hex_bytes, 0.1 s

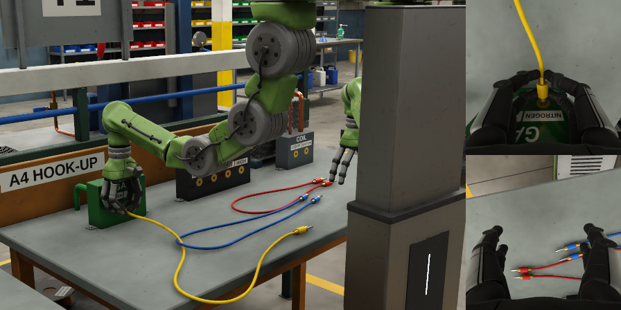R 366 516 1772, 0 100 0, -79 0 -62, 126, tips 18 -74 147, 18 74 147, -18 74 147, -18 -74 147. L -301 551 1559, 0 100 0, -73 0 -69, 3, tips 19 7 145, 18 -12 145, -18 -14 145, -18 13 145. Base. Camera 609, 0 25 97, 100 0 0

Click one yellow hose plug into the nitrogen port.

8008008008008008000008008008008008008008008008008008008007D78027FF800800800FFF800800800800800800800800800800800800800800800
